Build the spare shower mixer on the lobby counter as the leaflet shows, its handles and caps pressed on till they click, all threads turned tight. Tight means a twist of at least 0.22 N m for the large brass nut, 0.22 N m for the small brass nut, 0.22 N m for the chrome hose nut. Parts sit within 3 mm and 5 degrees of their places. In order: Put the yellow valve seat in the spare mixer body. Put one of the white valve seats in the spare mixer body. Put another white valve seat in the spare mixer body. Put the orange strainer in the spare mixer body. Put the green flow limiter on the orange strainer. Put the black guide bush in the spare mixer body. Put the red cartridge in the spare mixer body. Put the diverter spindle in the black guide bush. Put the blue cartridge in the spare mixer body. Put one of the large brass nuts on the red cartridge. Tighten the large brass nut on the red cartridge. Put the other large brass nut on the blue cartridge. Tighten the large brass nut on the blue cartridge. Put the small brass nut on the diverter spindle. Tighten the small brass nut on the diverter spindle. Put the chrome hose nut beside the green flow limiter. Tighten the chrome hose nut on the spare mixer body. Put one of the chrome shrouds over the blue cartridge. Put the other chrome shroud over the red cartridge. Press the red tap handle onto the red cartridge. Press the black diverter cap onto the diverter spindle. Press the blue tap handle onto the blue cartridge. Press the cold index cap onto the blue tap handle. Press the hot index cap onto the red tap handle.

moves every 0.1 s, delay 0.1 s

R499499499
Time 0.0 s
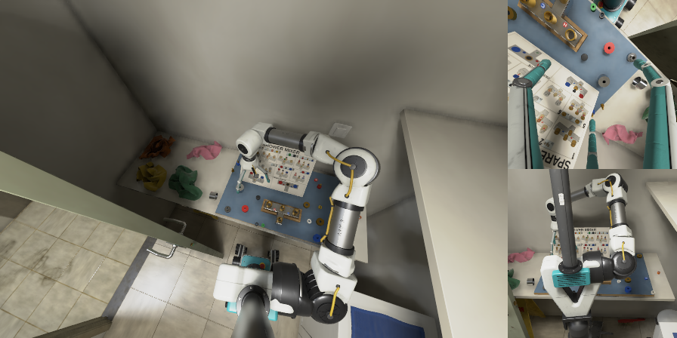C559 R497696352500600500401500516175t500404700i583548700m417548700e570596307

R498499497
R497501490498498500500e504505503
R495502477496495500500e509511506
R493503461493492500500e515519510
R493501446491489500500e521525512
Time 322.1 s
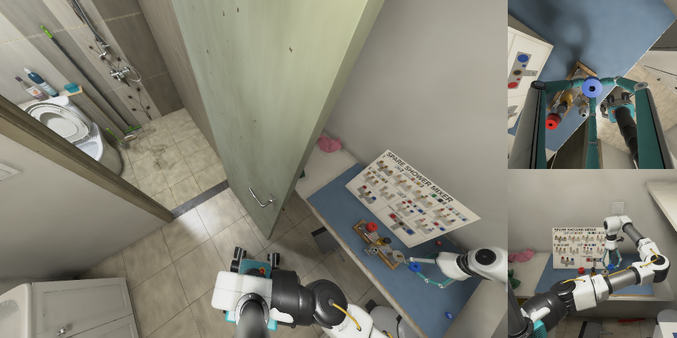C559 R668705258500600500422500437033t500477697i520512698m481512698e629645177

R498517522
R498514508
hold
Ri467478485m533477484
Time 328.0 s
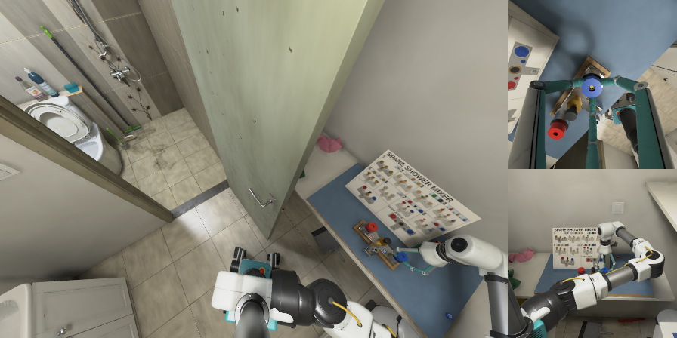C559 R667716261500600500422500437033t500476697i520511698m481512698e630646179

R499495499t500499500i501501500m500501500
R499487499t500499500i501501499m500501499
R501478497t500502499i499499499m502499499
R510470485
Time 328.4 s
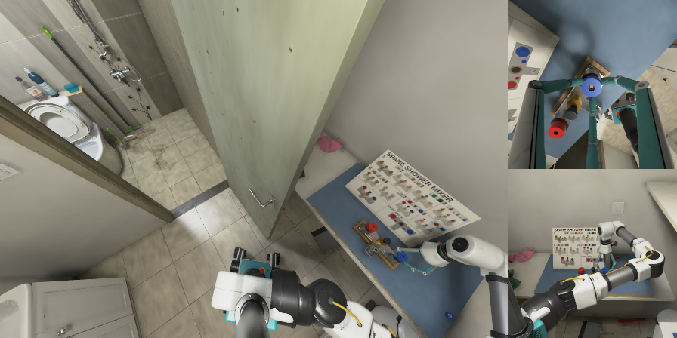C559 R668714261500600500422500437038t500473697i522513698m479514698e630645179

R521468469t500497502i503502502m497500501
R534478452t500497503m495502502e489498483
R543492439t500498502e486500479
R548506433e487502481
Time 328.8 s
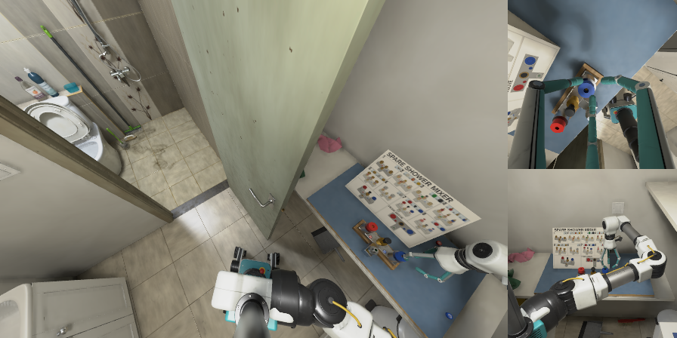C559 R677706249500600500422500437043t500472699i524514700m476514700e628644175

R550513430e489503484
R550515429e492505488
R550516430
R549519431
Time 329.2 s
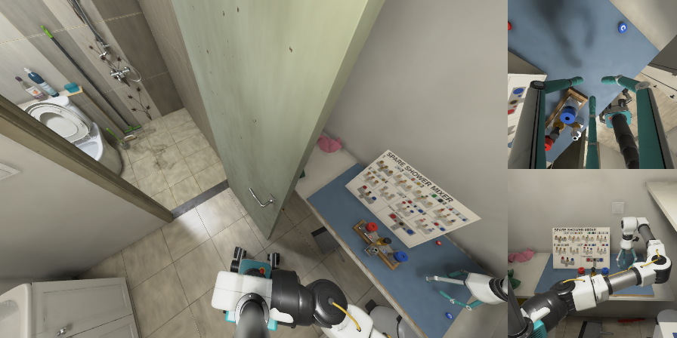C559 R693710228499600501422500437043t500472699i524514700m476514700e624645170

R546524434
R539531445
R529536458e506517507
R517534475
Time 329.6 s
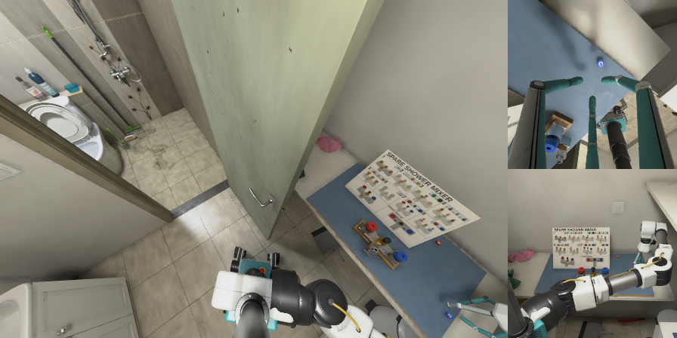C559 R705718211499600501422500437043t500472699i524514700m476514700e624648170

R508528488
R502517496
hold
hold
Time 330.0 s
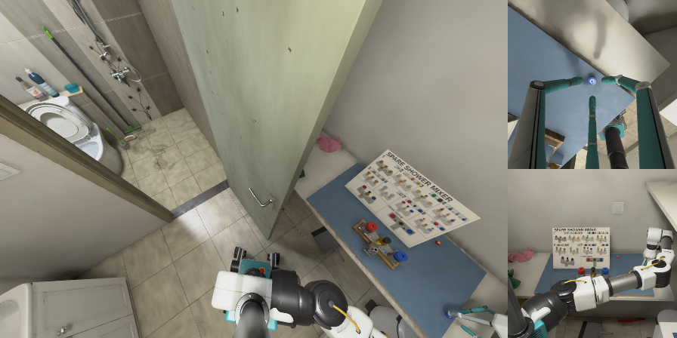C559 R708727206500600500422500437043t500472699i524514700m476514700e624651171

R498500501
hold
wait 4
R498498502
hold
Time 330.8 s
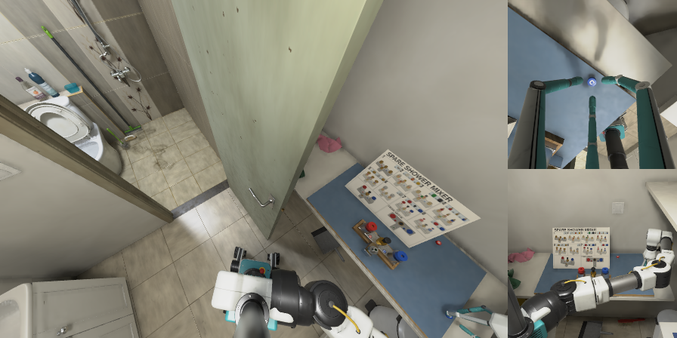C559 R708727206500600500422500437043t500472699i524514700m476514700e624651170

hold
R499499501
hold
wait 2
R499507501t500505500i496498500m504497500
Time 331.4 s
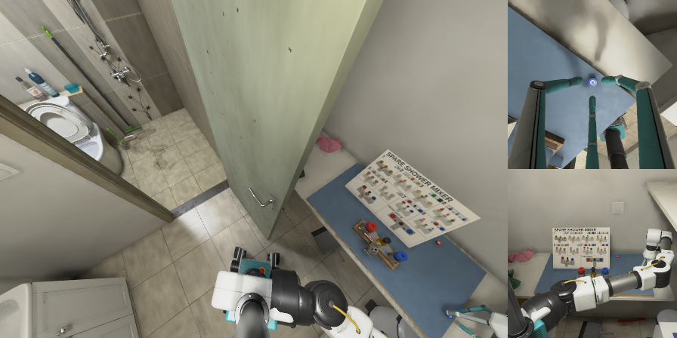C559 R708727206500600500422500437043t500472699i524514700m476514700e624651171

R499516501t500504499i494497498m506496498
R499522501t500501500i498499500m502499500
R499521500t500504500i497498500m504498500
R498515500
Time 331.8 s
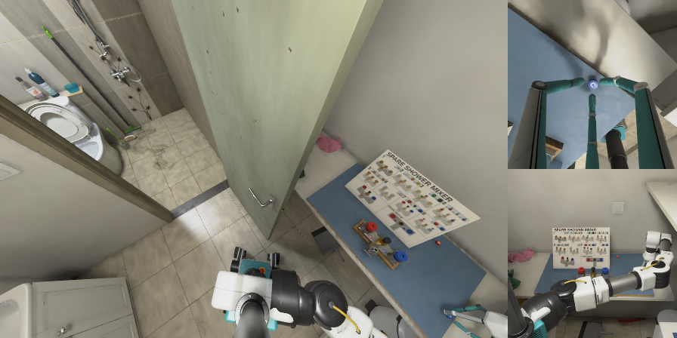C559 R708733207500600500422500437034t500476699i520512699m480511699e625653171

Rt500504500i496498500m504498500
Rt500504500i497498500m504498500
Rt500504500i497498500m504498500
Rt500504500i497498500m504498500
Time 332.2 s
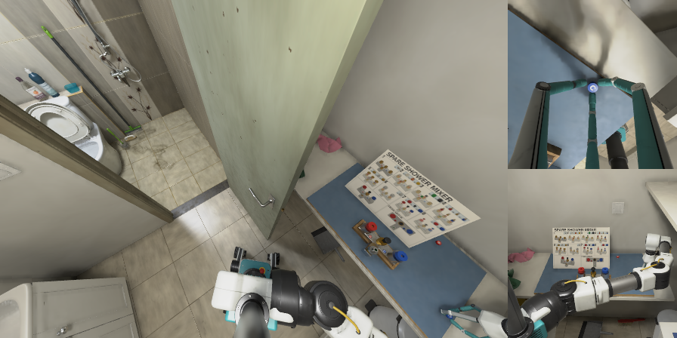C559 R708735207500600500422500437021t500483699i515509699m486508699e625653171

R499497500t500504500i496498500m504498500
R499492500t500504500i500500501m500499500
R499485500t500502499i496498498m504497498
R498482500t500505498i490494496m510494496e504499505
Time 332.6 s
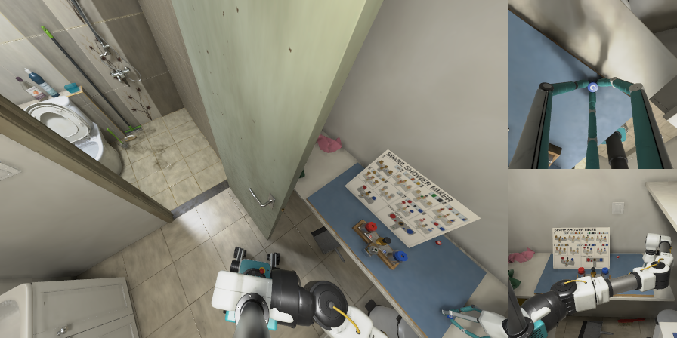C559 R708733206500600500422500437018t500484699i514508699m487507699e625653171

R498482500e504500505
R499487501t500506498i492495497m509496497
R499492501m508496497
hold
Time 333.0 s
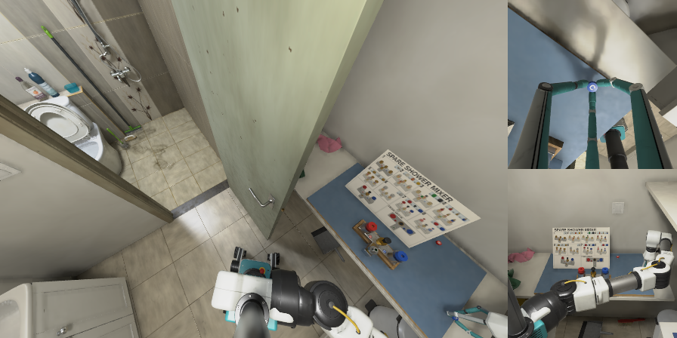C559 R708730206500600500422500437017t500485699i514508699m488507699e624652171

hold
hold
R495489504
R491479511
R479469527
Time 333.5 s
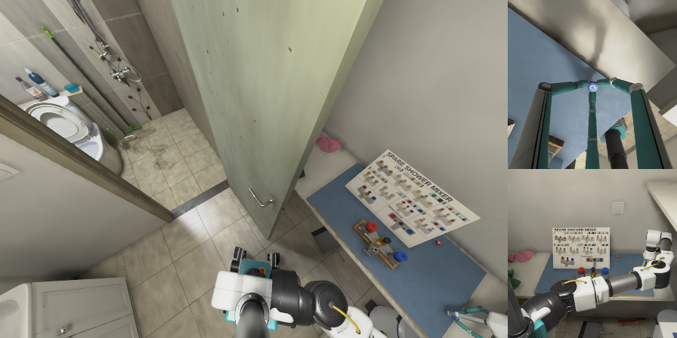C559 R708728207500600500422500437017t500485699i514508699m488507699e624651170

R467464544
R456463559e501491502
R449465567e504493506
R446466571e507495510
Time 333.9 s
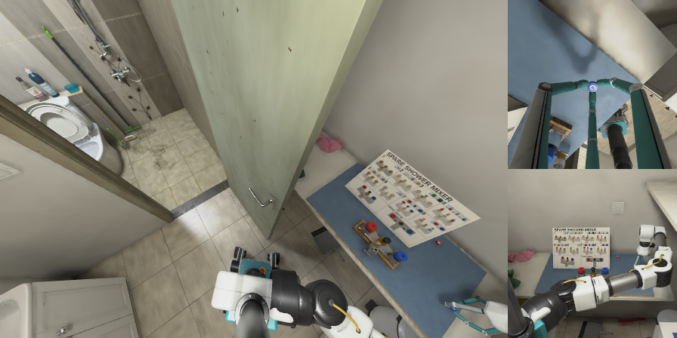C559 R699718220501600500422500437017t500485699i514508699m488507699e623647169

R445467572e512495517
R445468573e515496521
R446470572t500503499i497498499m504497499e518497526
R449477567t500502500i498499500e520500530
